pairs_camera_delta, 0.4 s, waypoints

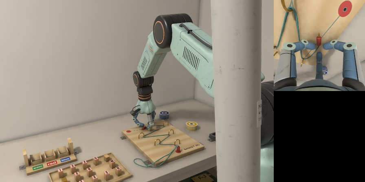R 49 173 1154, 8 92 39, -35 -34 87, 24, tips 0 -20 133, 18 10 132, -17 10 132. Base. Camera 548, -2 -95 -31

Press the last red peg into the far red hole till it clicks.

position x=+0 y=+8 z=+2 grip=+1 thumb thumb_x=+0 thumb_y=+0 thumb_z=+0 index index_x=+1 index_y=+0 index_z=+0 middle middle_x=-1 middle_y=+0 middle_z=+0 | base forward=+0 left=+0 turn_left=+0.0
